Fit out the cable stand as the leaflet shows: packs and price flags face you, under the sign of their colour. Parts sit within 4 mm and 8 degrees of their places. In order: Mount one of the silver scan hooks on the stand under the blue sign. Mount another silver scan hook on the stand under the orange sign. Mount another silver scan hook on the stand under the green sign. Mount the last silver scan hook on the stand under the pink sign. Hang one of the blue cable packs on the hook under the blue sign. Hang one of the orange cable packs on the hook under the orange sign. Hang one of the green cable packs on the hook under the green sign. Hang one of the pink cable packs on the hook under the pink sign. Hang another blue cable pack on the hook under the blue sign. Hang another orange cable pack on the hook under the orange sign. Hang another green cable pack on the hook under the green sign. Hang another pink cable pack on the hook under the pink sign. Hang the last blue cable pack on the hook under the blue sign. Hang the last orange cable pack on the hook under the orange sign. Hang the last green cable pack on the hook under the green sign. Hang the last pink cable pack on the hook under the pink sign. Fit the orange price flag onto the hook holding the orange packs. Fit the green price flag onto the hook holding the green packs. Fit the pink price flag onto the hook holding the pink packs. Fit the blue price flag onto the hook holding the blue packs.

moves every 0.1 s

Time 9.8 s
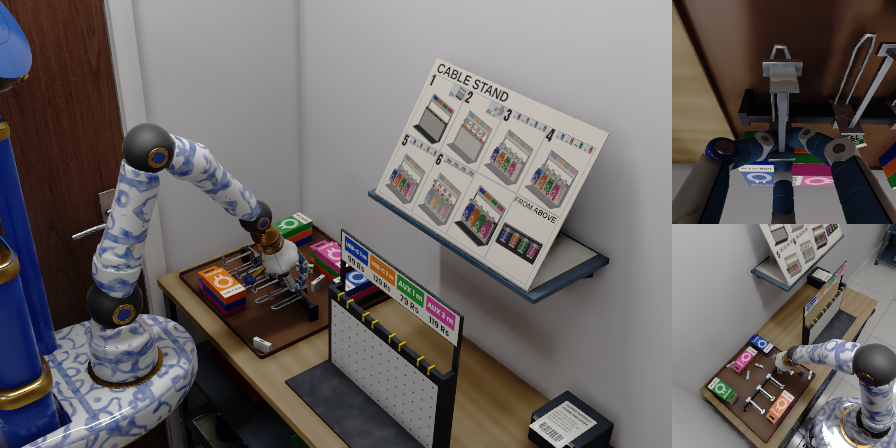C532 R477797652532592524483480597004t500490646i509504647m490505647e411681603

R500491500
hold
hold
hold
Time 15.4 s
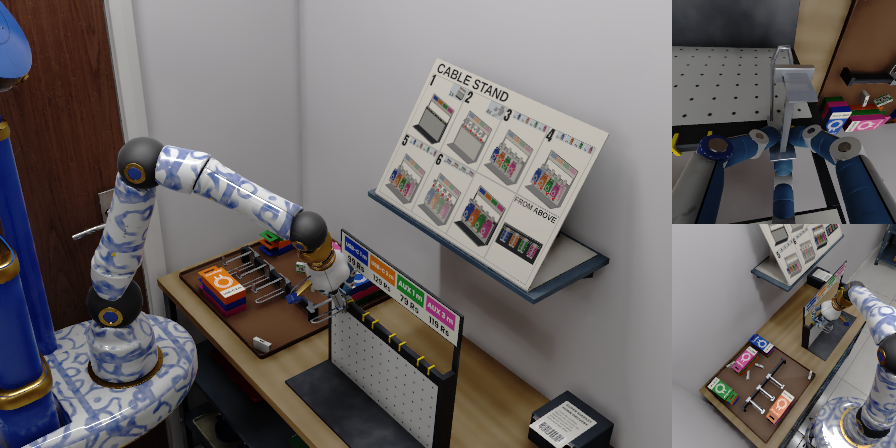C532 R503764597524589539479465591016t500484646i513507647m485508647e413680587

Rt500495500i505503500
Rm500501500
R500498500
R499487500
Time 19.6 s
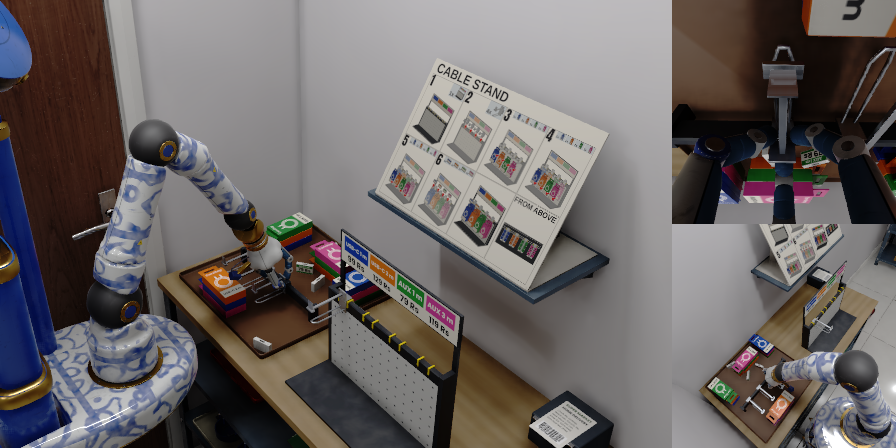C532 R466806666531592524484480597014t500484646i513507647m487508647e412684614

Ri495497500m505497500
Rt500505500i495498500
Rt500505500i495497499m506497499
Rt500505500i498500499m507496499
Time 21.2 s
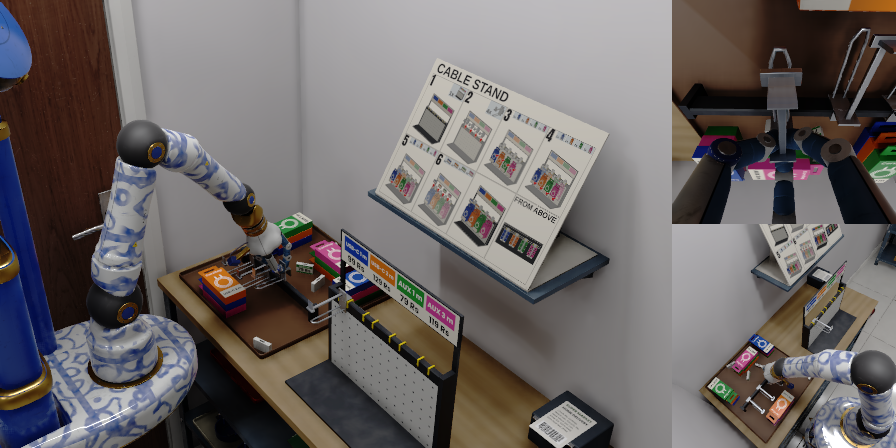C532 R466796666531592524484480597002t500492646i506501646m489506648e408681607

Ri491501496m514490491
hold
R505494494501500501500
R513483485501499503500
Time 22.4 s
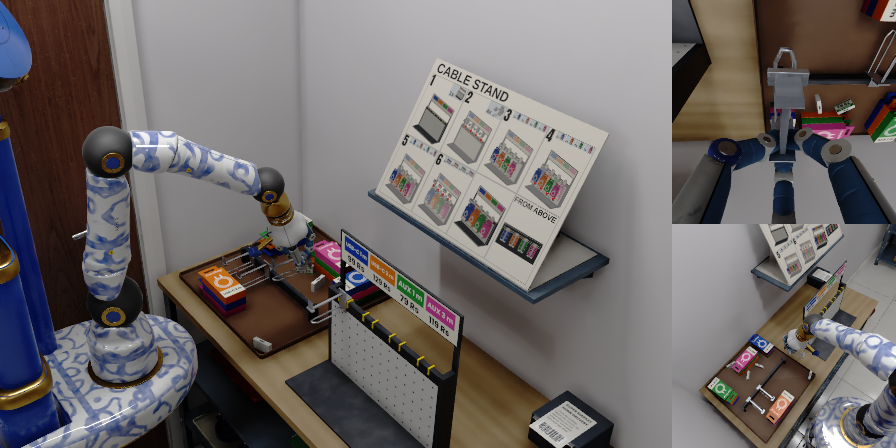C532 R481766635524592530483474595001t500492646i506501646m489506648e395676591

R509466457500500499500t499508496m514488490
R510466456500501498500
R511467455499502497500
R512468453499502497500
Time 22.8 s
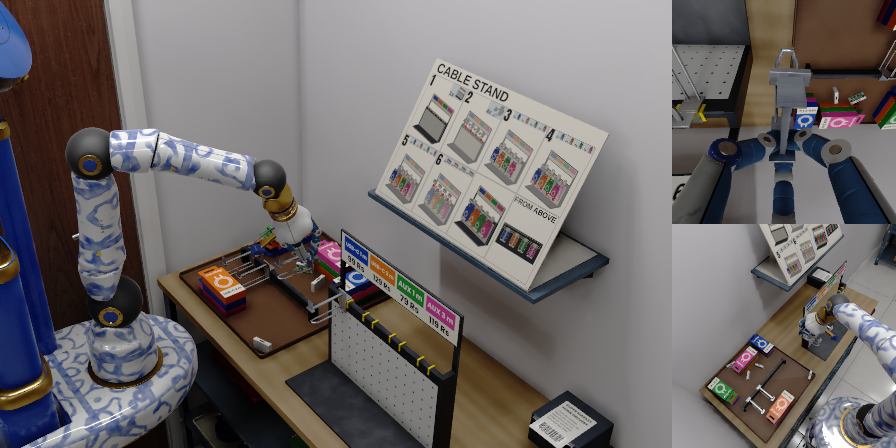C532 R486751616528591530483474595001t500492646i506501646m489506648e389676589

R514471452499502497500
R518477451499502497500t499508496i492503498m514487490
R522487452498502498500
R526499455498502498500
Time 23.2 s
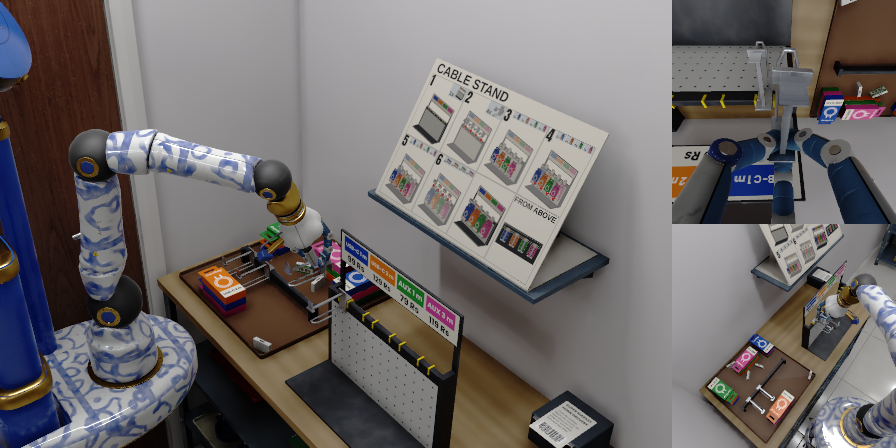C532 R494741595532590528484476596001t500492646i505502646m489506648e393676587

R530512460499502499500
R532525466499501501500
R531532474
R527533484500500500500
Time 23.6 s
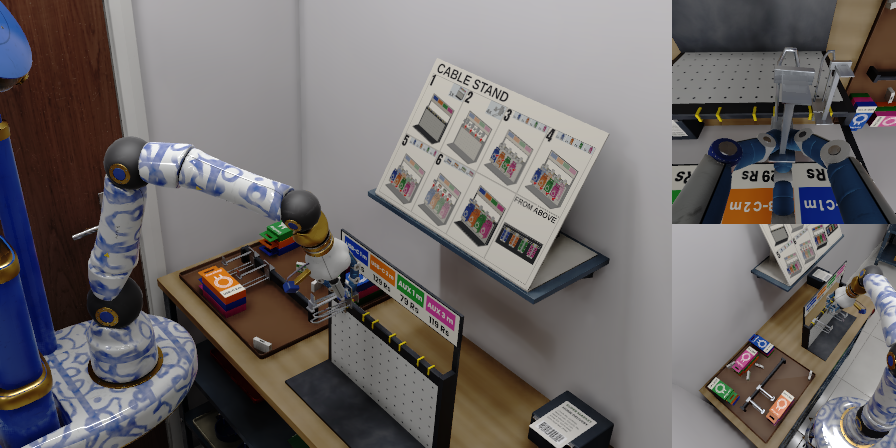C532 R507750580532591527485476596001t500492646i505502646m489505648e410679584

R518525492501500500500
R508512498
Rt499507497i494503498m513490492
R499500501t499505497i496503498m512491493
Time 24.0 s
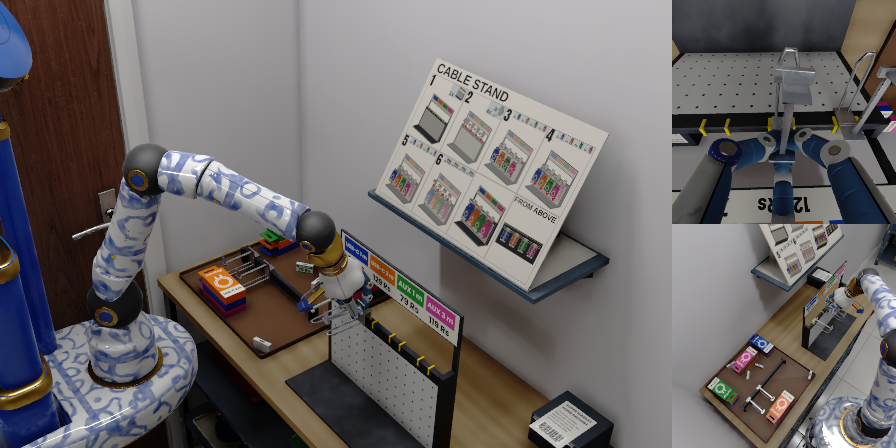C532 R512757578532590528485475596001t500492646i505502646m489505648e416681583

Rt499505497
R503501502499497500500t499505497
R506502505497493500500
R509503506497493500500
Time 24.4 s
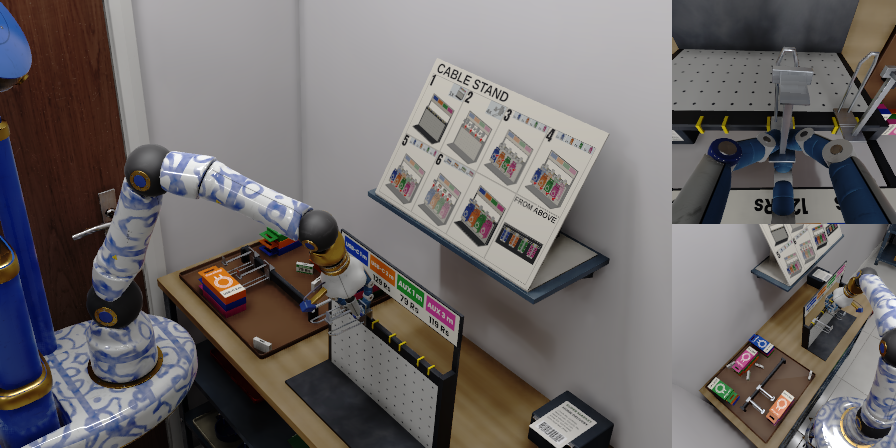C532 R513758579530591528480477595002t500492646i506503646m489505648e418681583

R508502505499496500500
R505502504
R503501503
R501502501
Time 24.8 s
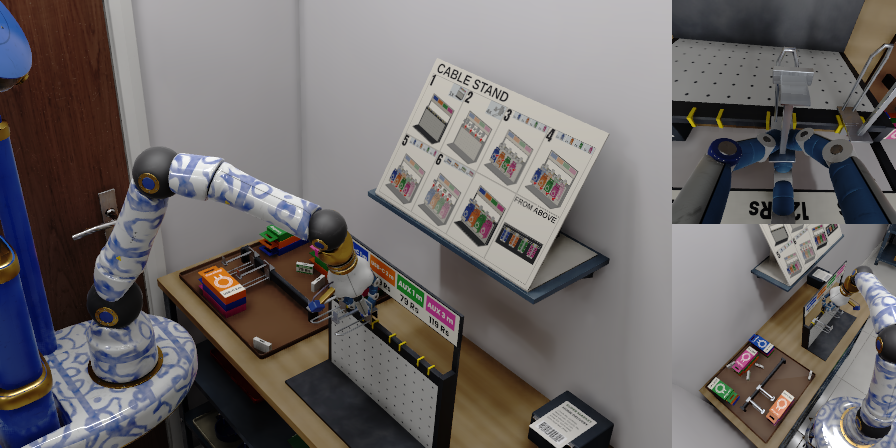C532 R516759581529591528477478595002t500492646i506503646m489506648e420683583

R500505500
R500508500
R500510500
R500510500
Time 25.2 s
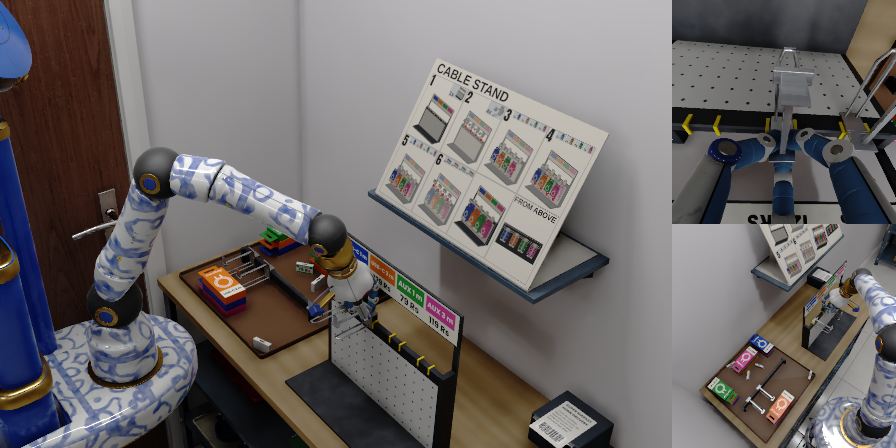C532 R516762581529591528477478595002t500492646i506503646m489506648e421683583

R500508500
R500505500
hold
R500501500
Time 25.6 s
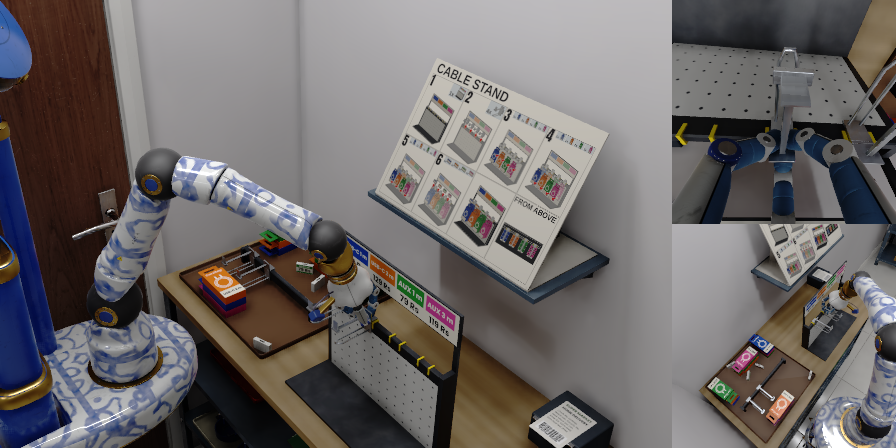C532 R516764581529591528477478595002t500492646i506503646m489506648e422683583

hold
hold
R500501500501500499500t500503498i498501499m507495496
R500501500502500497500t500501500i500499500m501500500
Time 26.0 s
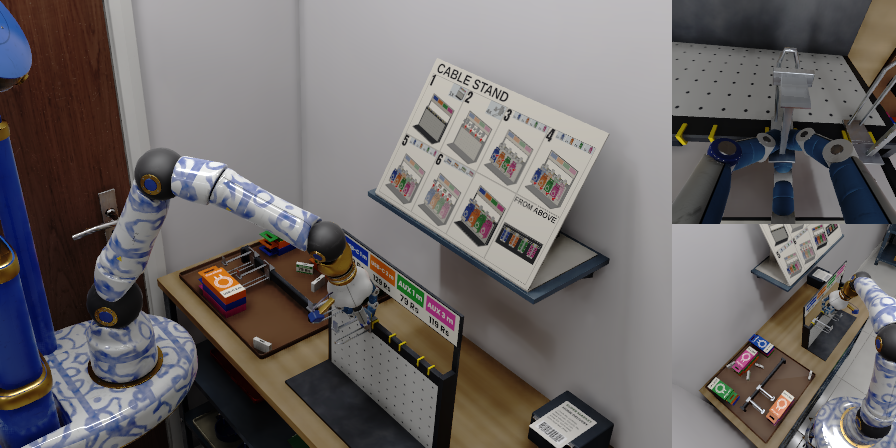C532 R516764580531591529477477595002t500492646i506503646m488506648e421683583

R500501500502500496500t500499500i501501500m499501500
R500501500502500496500t500498500i502501500m499501500
R500501500503500497500t500497500i502501500m498501499
R500500500503500497500t500497500i503501500m498501499
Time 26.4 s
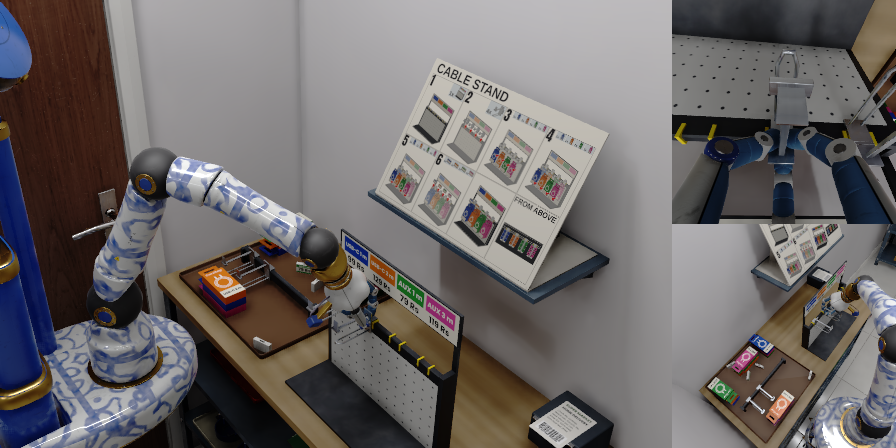C532 R516765580535588533476475594007t500490646i508504646m486507648e420682582

R500500499t500490500i508505500m494504499
Rt500489500m496503499
Rt500493500m498502499
Ri504503501
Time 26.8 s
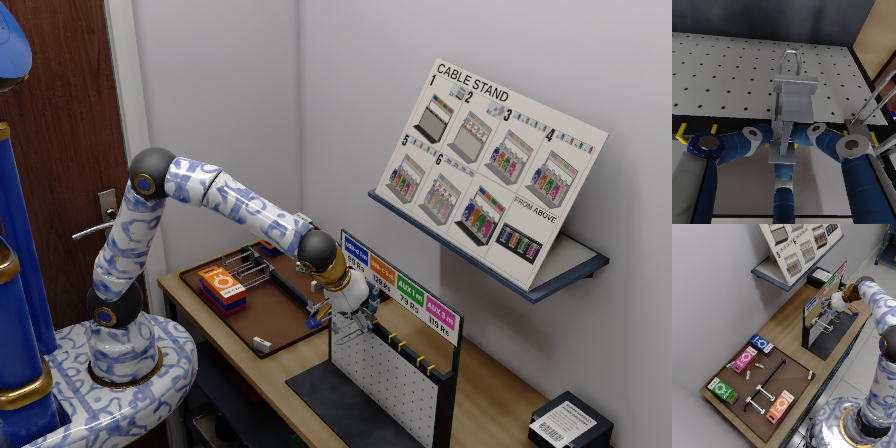C532 R516765580537587533475475594022t500480646i515508646m483510647e419682582

R500498500t500501501m501500500
R499487500
R496475501t500499500i502501500m499501500
R483471506500499500500
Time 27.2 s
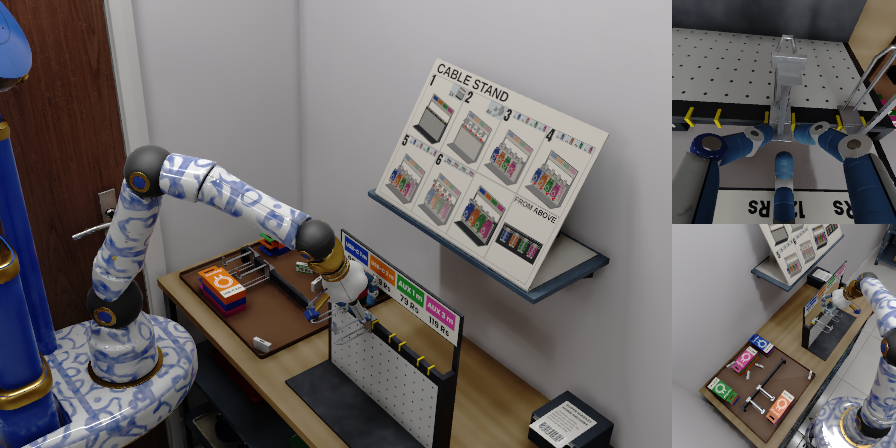C532 R514758581537587533475475593024t500480647i517510646m483510647e417681582

R471472513499499501500
R463477525499498502500
R459483536499498503500
R459491543498498504500
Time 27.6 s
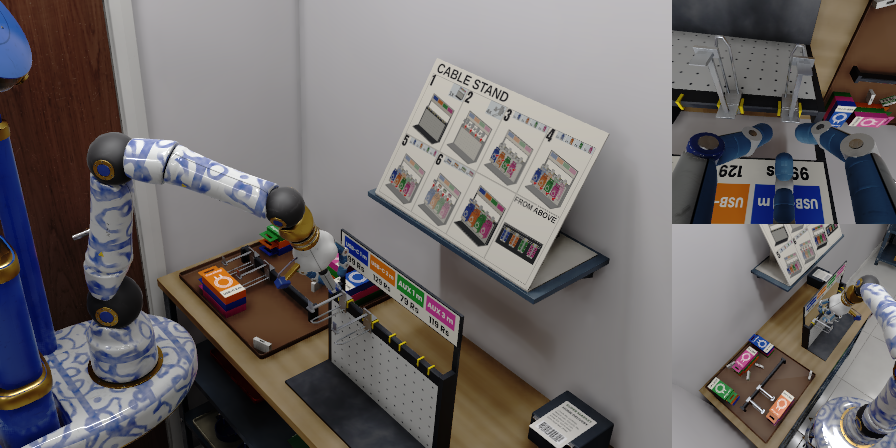C532 R498749593534588532474476593026t500479646i518510646m482511647e400677586

R462498546498497505500
R467507550499497505500
R472515552499498506500
R477521552499499506500
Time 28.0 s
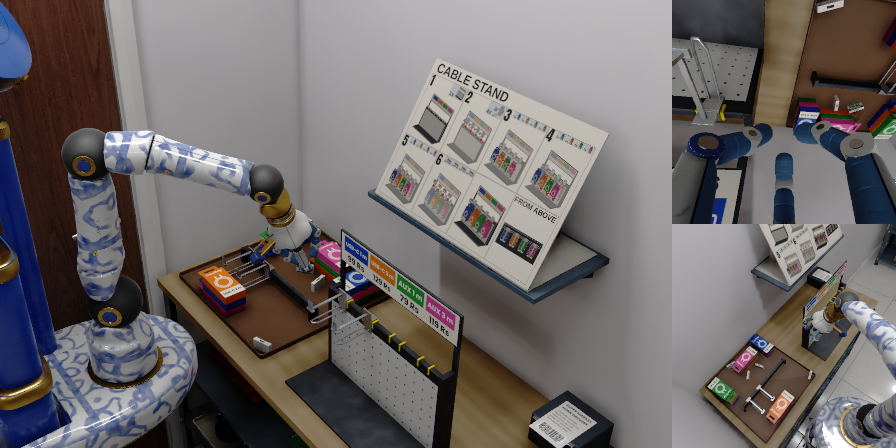C532 R484753615527591531473477593026t500479646i518510646m482511647e388676588

R482525552499499505500
R485528552499499504500
R487530551500500504500
R487530550500501503500
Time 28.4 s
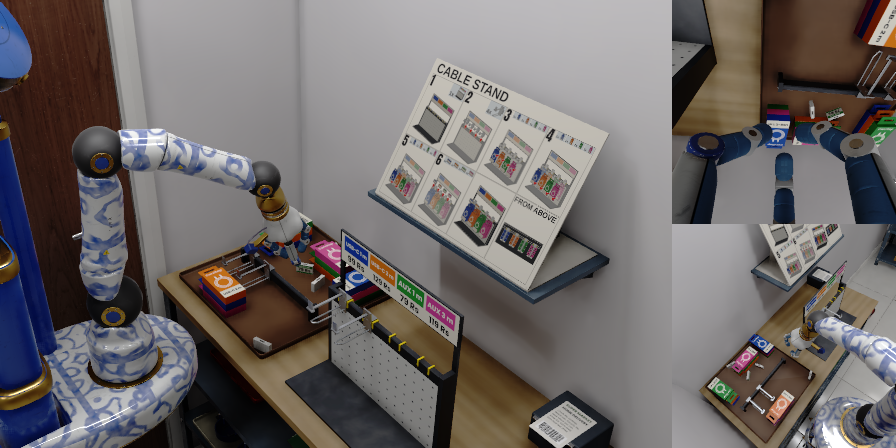C532 R477766637521594529474477594026t500479646i518510646m482511647e392676590

R486531549499501502500
R484531549500502501500
R482530549500503500500
R479529548500503499500
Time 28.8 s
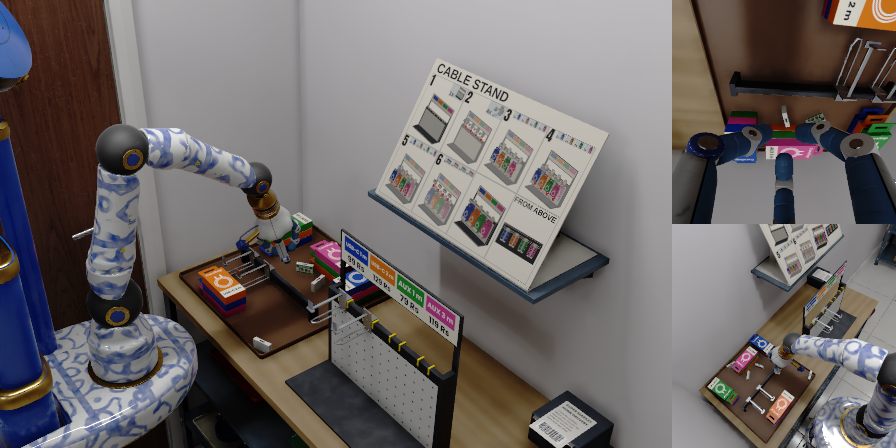C532 R469779658520594526478478595026t500479646i518510646m482511647e402677595

R477529547501503498500
R474528543501503496500
R472527538501504495500
R475526531501504495500
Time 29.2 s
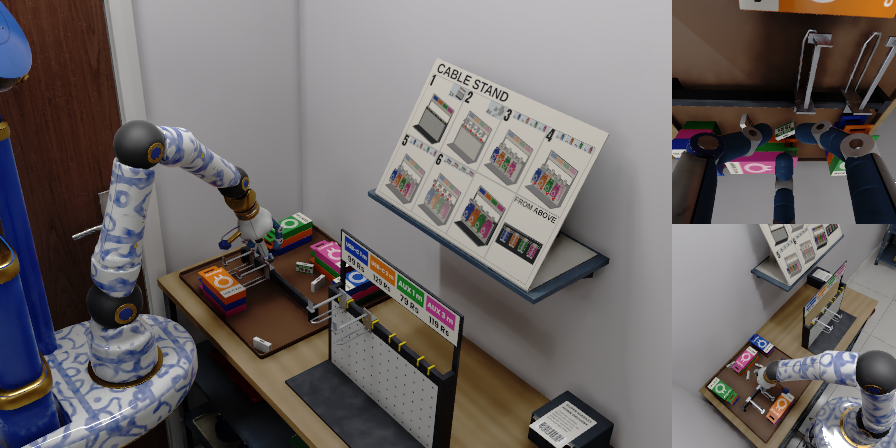C532 R458791676527593525482479596026t500479646i518510646m482511647e407680605

R480524522500504495500
R489515511500502496500
R496504503
hold
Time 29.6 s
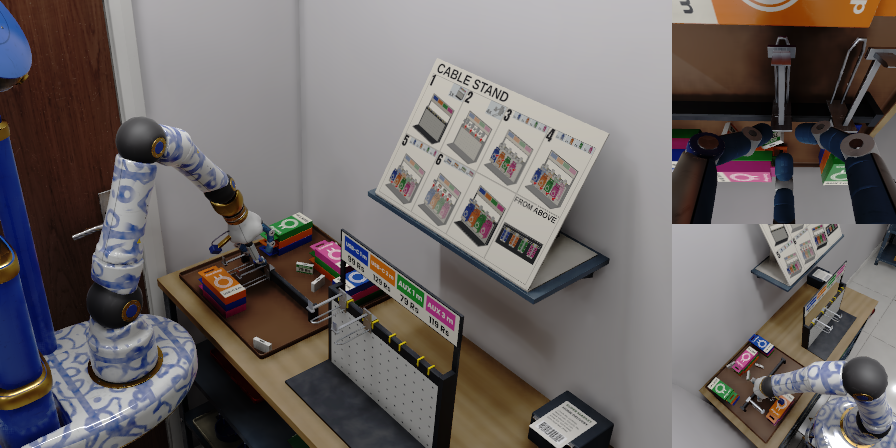C532 R454796680532592524483480597026t500479646i518510646m482511647e406682613

hold
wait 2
R501500500
R501500500500501500500
hold
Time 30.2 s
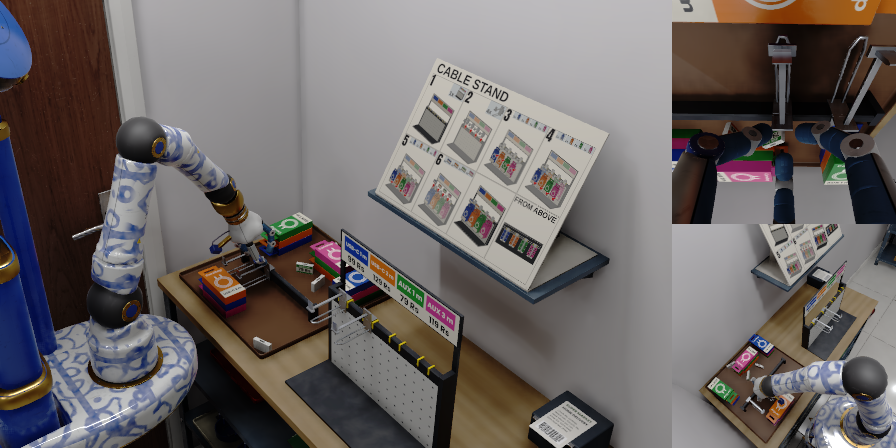C532 R454796680532592524484480597026t500479646i518510646m482511647e406682613

hold
R503508501
R505515502
R503516502
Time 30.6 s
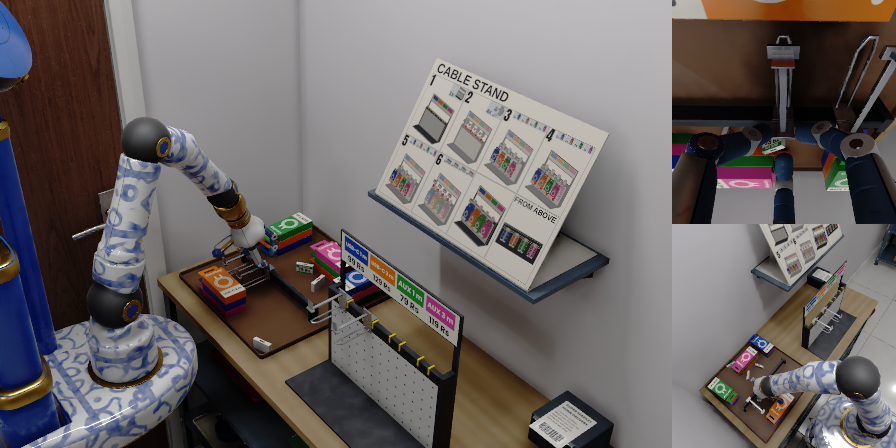C532 R455801680532592524484480597026t500479646i518510646m482511647e408683616

R501513500
R500512499
R500511500
R500507500
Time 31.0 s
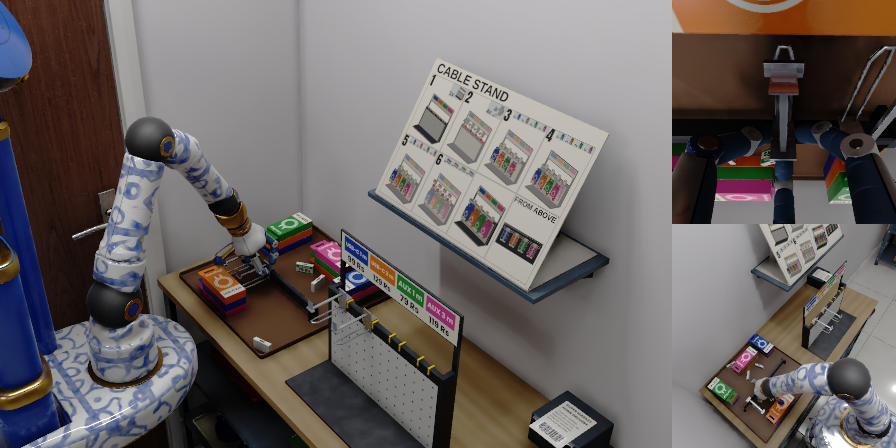C532 R455806680532592524484480597026t500479646i518510646m482511647e409685620

R500502500
hold
Rt500502500i498499500m502498500
Rt500505500i496498500m504497500
Rm504497500
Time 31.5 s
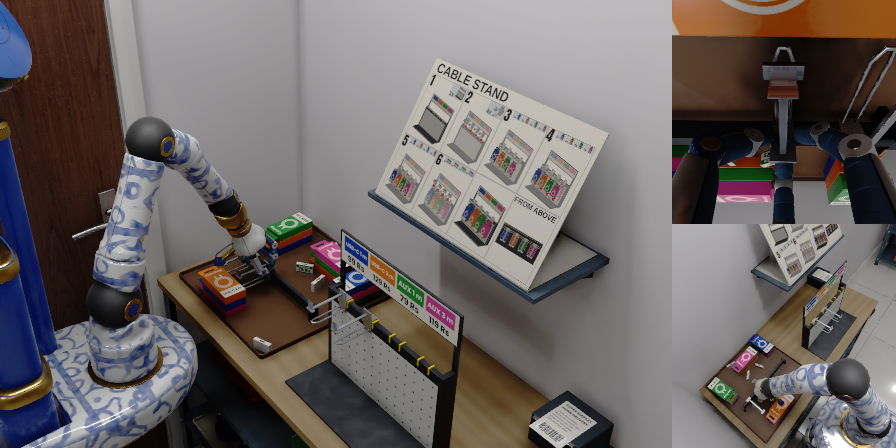C532 R455806680532592524484480597021t500482646i516509646m484509647e409685620

Rt500505500i496498500m505497500
Rt500505500i496498500m505498500
Rt500505500i496498500m505498500
Rt500505500i496498500m505497500
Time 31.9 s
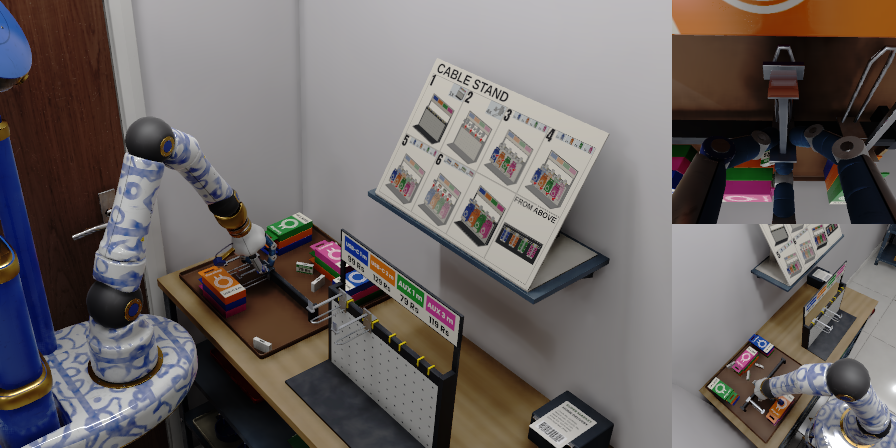C532 R455806680532592524484480597010t500488647i512507647m488507647e409685620

Rt500505500i496497500m505497499
Rt500505500i496497500m506496499
Rt500501500i498499500m507496499
Rt500503498i496498497m506496496
Rt500506496i492496495m510494494
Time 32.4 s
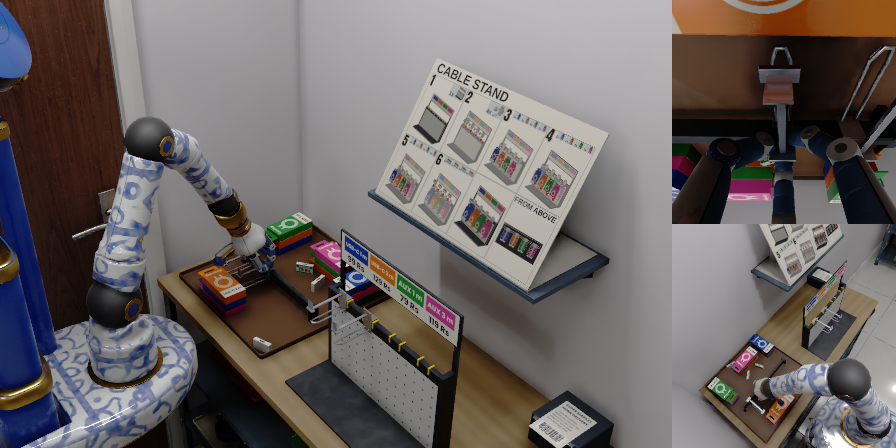C532 R455806680532592524484480597006t500490647i510505647m489506649e409685620

R500500500t500509495i488494493m514492491
R500491499
R501481500m513493492
R500476500i490494494
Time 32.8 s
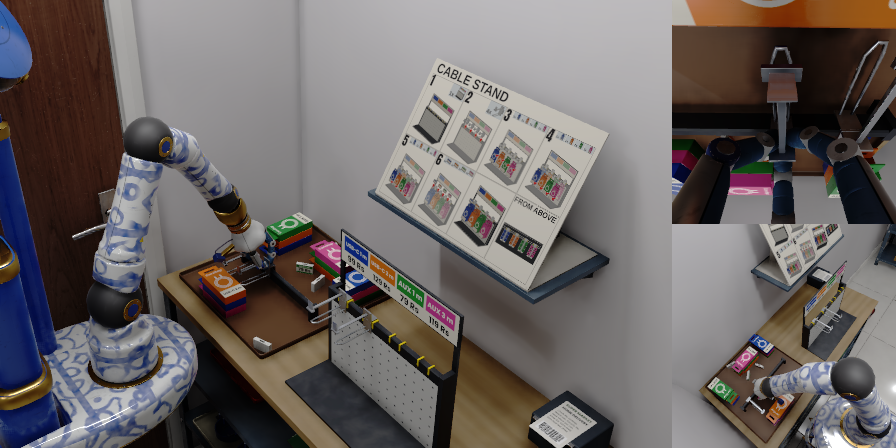C532 R455802680532592524484480597005t500491646i509505647m489505648e408684617

R500477500m514494492
R500486500
hold
R500500500
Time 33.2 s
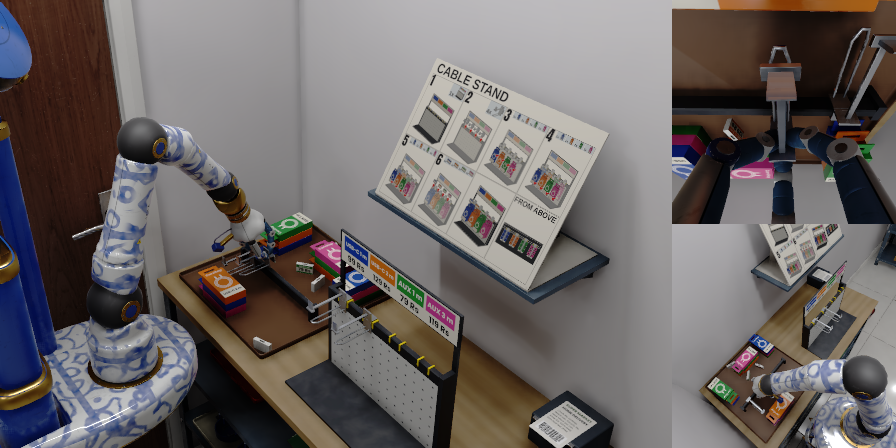C532 R455795680532592524484480597005t500491646i509505647m489505647e407682613

hold
R501498498500500501500
R509489492500499503500
R517478484500497506500
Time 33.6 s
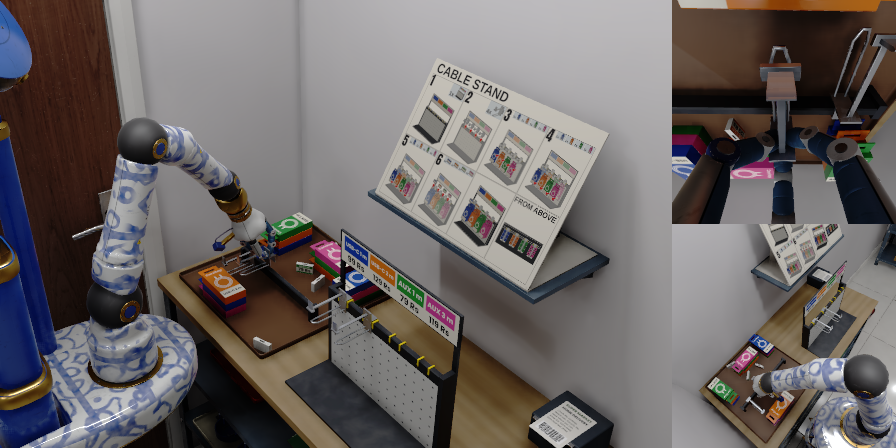C532 R457794679530592524484480597005t500491646i509505647m489505647e408681610

R523471474500496507500
R524468467500496506500
R523466463499497505500
R521465461499497504500i489495493m514495493
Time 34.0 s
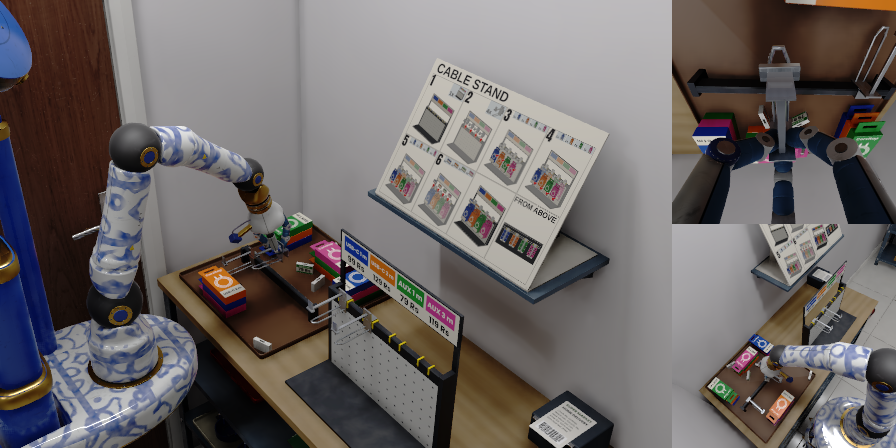C532 R466780666520595525481478596005t500491646i509505647m490505647e406679599

R519466460500497503500
R516466459500498502500
R514466458499498502500
R513465456499498501500
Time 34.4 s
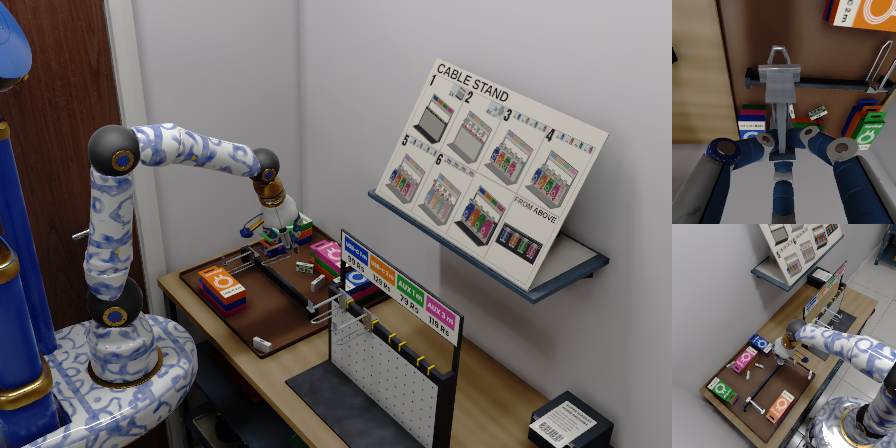C532 R474765648516595527478477595005t500491646i509505646m490505647e398677593

R513465454
R512466453499499499500
R511468453499500498500
R511470453499501498500
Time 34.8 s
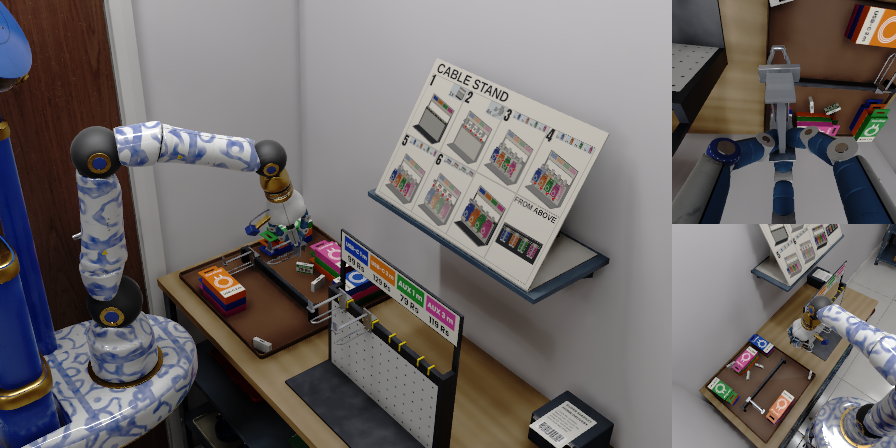C532 R479750629518595527476478594005t500491646i509505646m490505647e391676590

R512472452499501498500
R515474450498501497500
R517477448498502497500
R520482448498503497500
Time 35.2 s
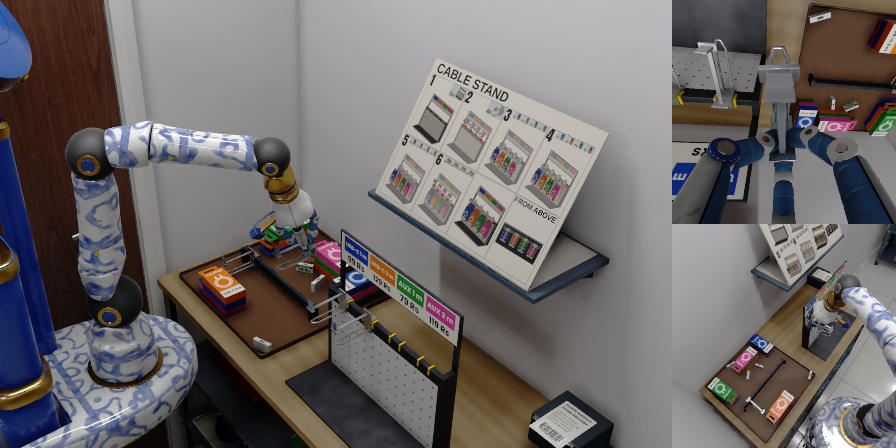C532 R486739607522594526477480595005t500491646i509505646m490505647e390676588

R525488448498503497500
R529494449498503498500
R532501452498503498500
R535508455499504498500
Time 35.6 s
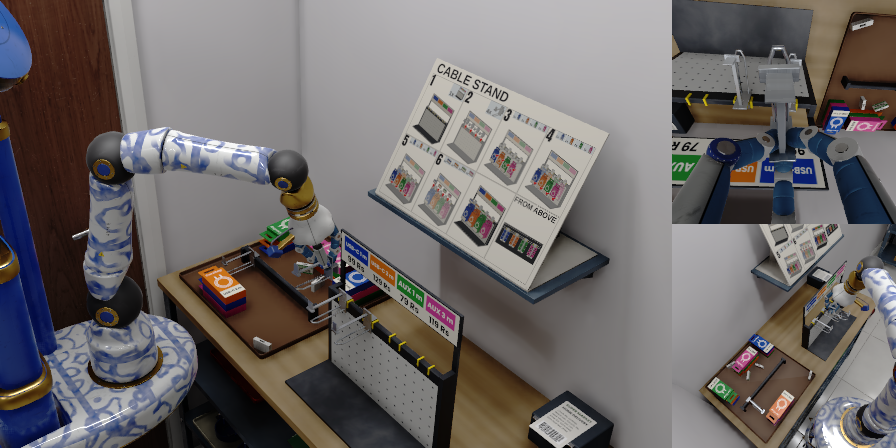C532 R498736585526594523480482596005t500491646i509505646m490505647e401677586

R537515458500504498500
R538522461500503499500e539512483
R537528465501503499500
R535533470502503499500i488495493m514496493
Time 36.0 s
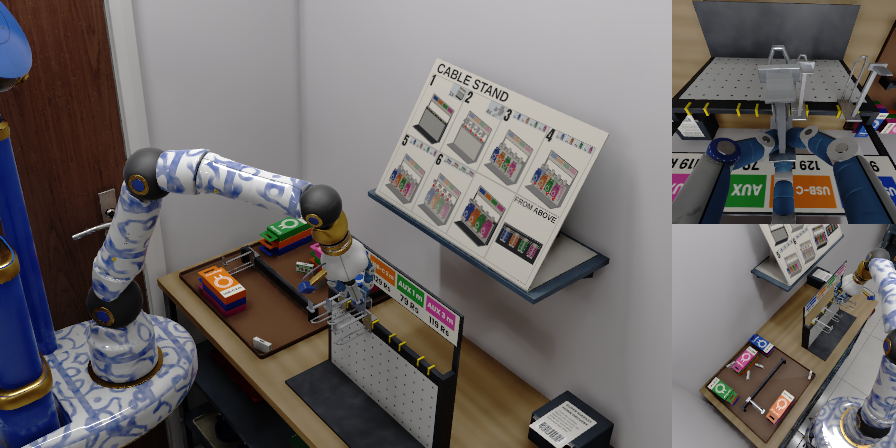C532 R514745568528593523484481597005t500491646i509505646m490505647e419682579

R532534479502501499500
R526531486502501499500
R515519494
hold
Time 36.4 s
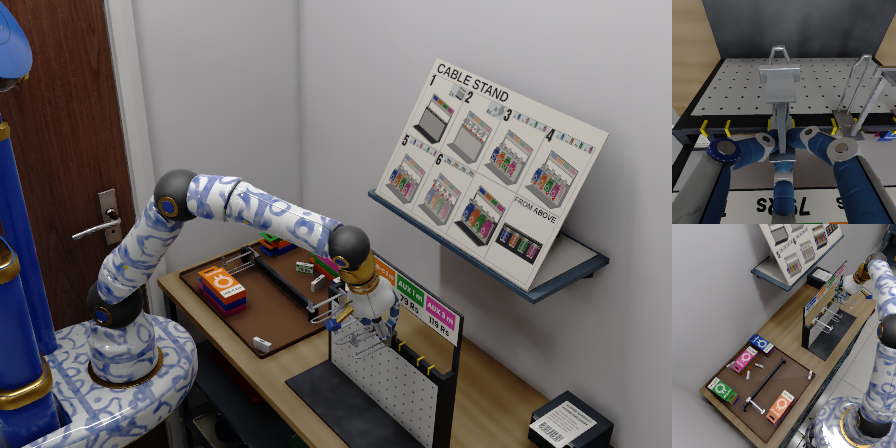C532 R525757561528593525485478596005t500492646i509505647m490506647e431689574

hold
hold
hold
hold
hold
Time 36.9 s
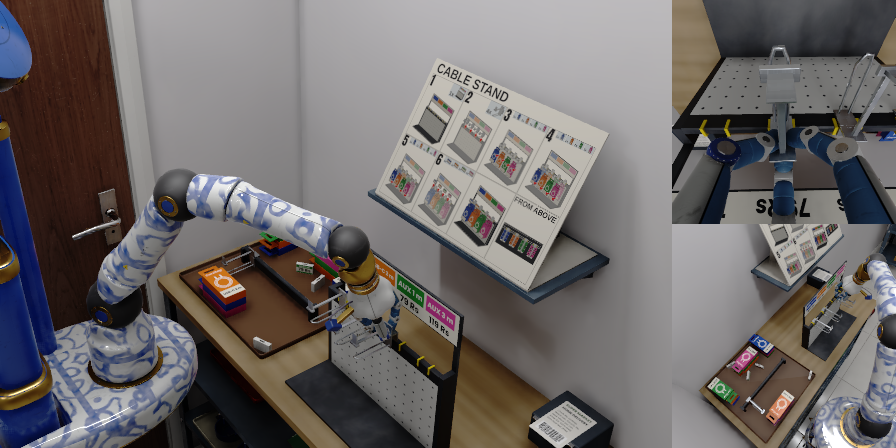C532 R525757561529592525486479597005t500492646i509505647m490506647e431689574

R499499500
hold
hold
hold
R505502503502500500500
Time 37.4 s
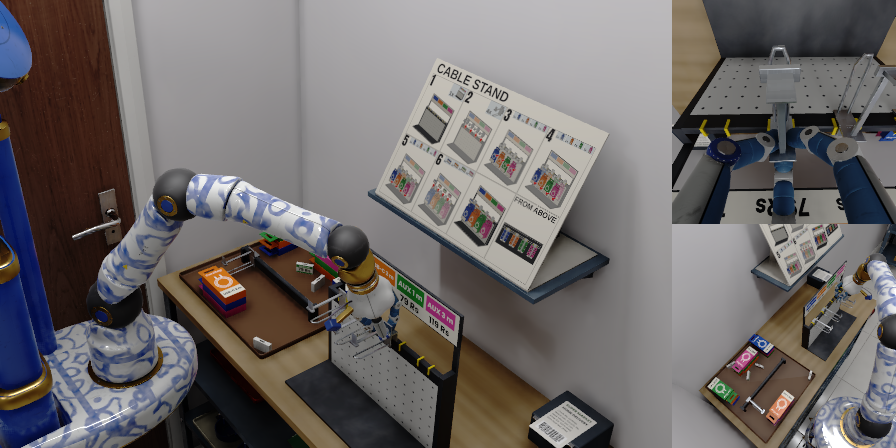C532 R525757562529592525486478597005t500492646i509505647m490506647e431689574

R508504505503501500500
R509504505
R507501505501500499500
R504501504
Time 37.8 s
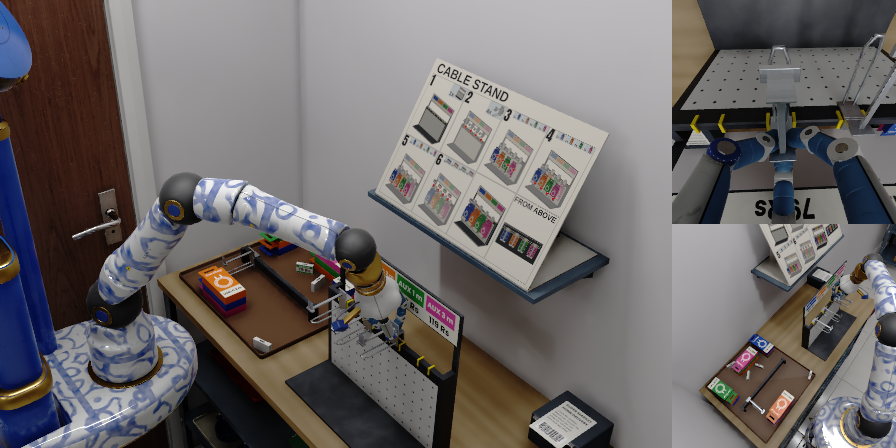C532 R529758564530591528486476596005t500492646i509505647m490506647e433691573

R502502502
R500504501
R500507500
R500509500
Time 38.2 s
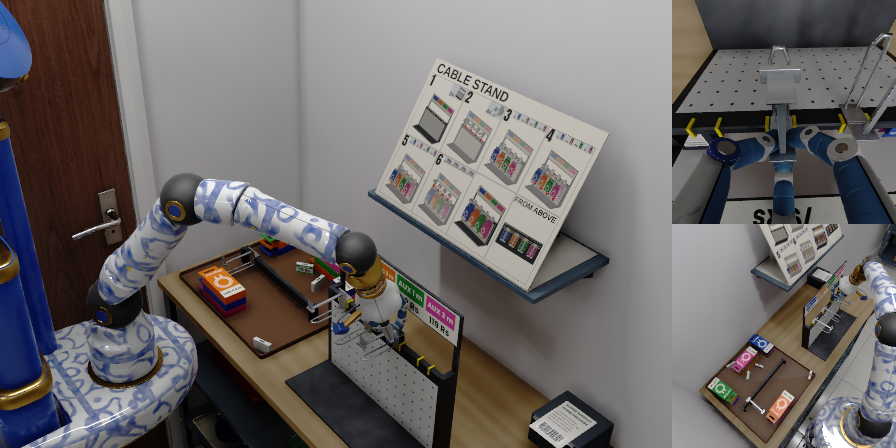C532 R529761564530591528486476596005t500492646i509505647m490506647e434691573

R500509500t499506496i487495492
R499508499
R499507499
R500504500
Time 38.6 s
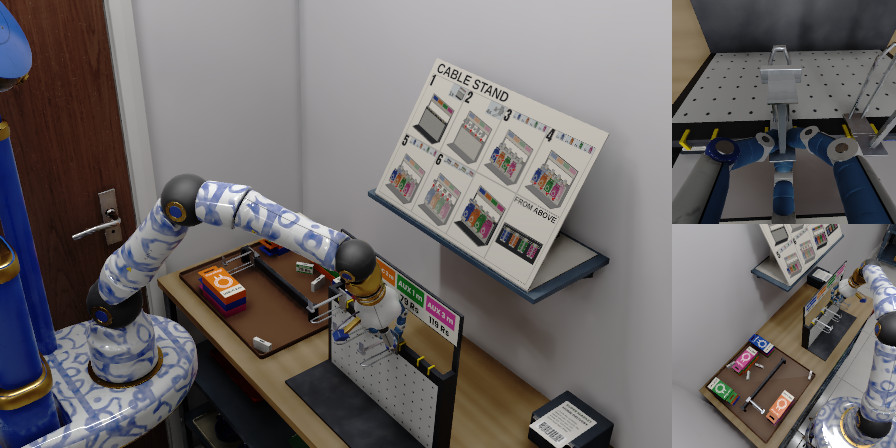C532 R529764564530591528486476596005t500491646i509505646m490505647e434691573

R500501500
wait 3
R500501500501500499500t500505498i490497494m511498495
R499501499502500497500t500502499i497499498m504499498
R499501499503500497500t500499500i501500500m499500500
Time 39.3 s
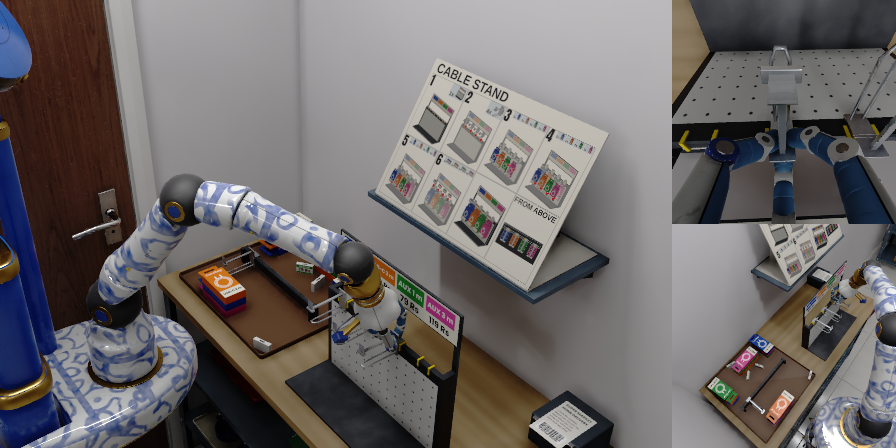C532 R528764564532590529486474596005t500491646i509505646m490506647e433691573

R499501500503500497500t500498500i501501500m499500500
R500501500503500496500t500497500i502501500m498501500
R500501500502500497500t500497500i503502500m498501500
R500500500501500498500t500494500i505503500m495503499
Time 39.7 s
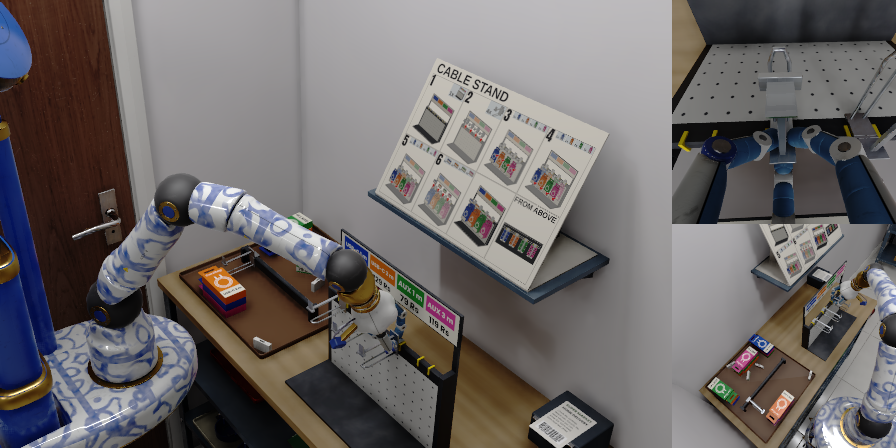C532 R528765564536587533484471595010t500489646i511506646m487507648e432690571

Rt500493500i505503500m495503499
Rm496502499
Rt500497501m499501500
R500498500
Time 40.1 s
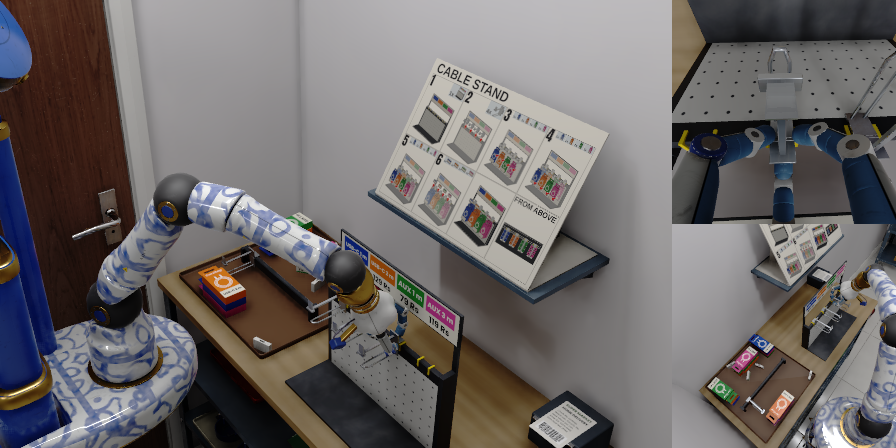C532 R528765564537587533484471594021t500482646i516509646m483509647e431690571

R499487499t500499501
R495475500t500498500i502502500m499501500
R483471506500499502500
R471474514499498504500t500498500
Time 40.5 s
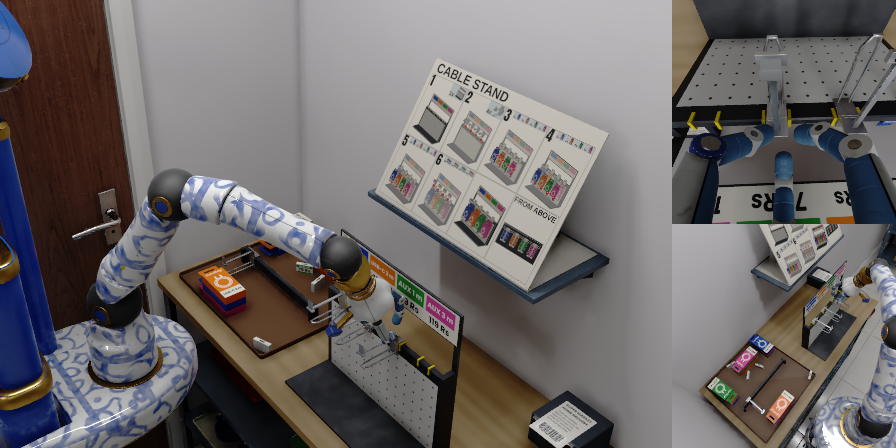C532 R525756565536587533484471594024t500480647i517510646m483510647e427687573

R463479526498498505500m499501500
R458484536498498506500
R457488542498497507500
R458491544497496507500
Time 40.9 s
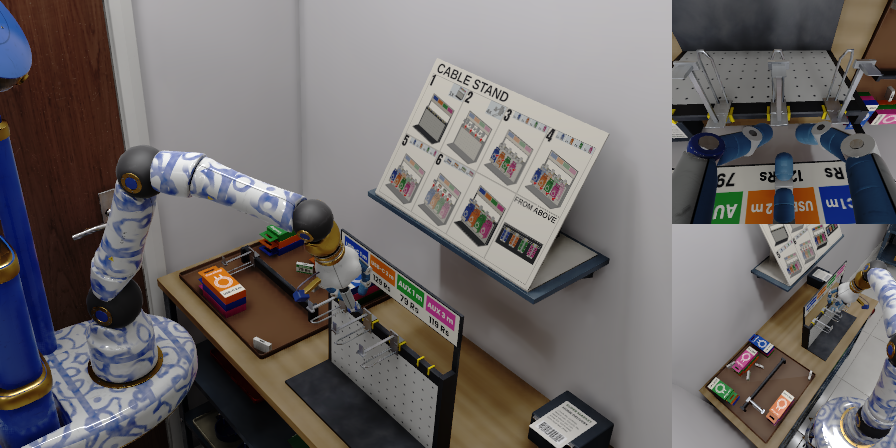C532 R508749579528591531483473595026t500479647i518511646m482511647e412680581

R460495546497496506500
R462499549498497506500
R465504550499497506500
R469509552499496506500
